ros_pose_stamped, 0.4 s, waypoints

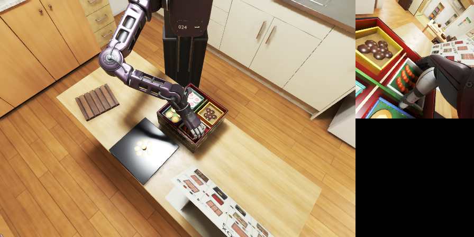R 490 15 103, -1 2 -100, 69 72 1, 81, tips 12 -16 101, 18 94 102, 3 93 104, -11 92 101, -24 87 86. Base. Camera 851 -73 879, -46 2 -89, 2 100 2
pose: {position: {x: 0.4899, y: 0.0151, z: 0.1032}, orientation: {x: -0.372, y: -0.928, z: -0.006, w: 0.007}}
gripper: {position: 0.0806}
thumb: {thumb_x: 0.0124, thumb_y: -0.0157, thumb_z: 0.1013}
index: {index_x: 0.0179, index_y: 0.0940, index_z: 0.1018}
middle: {middle_x: 0.0030, middle_y: 0.0925, middle_z: 0.1039}
ring: {ring_x: -0.0107, ring_y: 0.0923, ring_z: 0.1010}
little: {little_x: -0.0236, little_y: 0.0867, little_z: 0.0856}
base: {forward: 0.0000, left: 0.0000, turn_left: 0.000}

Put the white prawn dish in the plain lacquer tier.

pose: {position: {x: 0.4902, y: 0.0142, z: 0.1059}, orientation: {x: -0.372, y: -0.928, z: -0.027, w: -0.003}}
thumb: {thumb_x: 0.0123, thumb_y: -0.0173, thumb_z: 0.1006}
index: {index_x: 0.0178, index_y: 0.0926, index_z: 0.1022}
middle: {middle_x: 0.0030, middle_y: 0.0916, middle_z: 0.1048}
ring: {ring_x: -0.0106, ring_y: 0.0905, ring_z: 0.1022}
little: {little_x: -0.0236, little_y: 0.0860, little_z: 0.0860}
base: {forward: -0.0002, left: 0.0000, turn_left: 0.000}
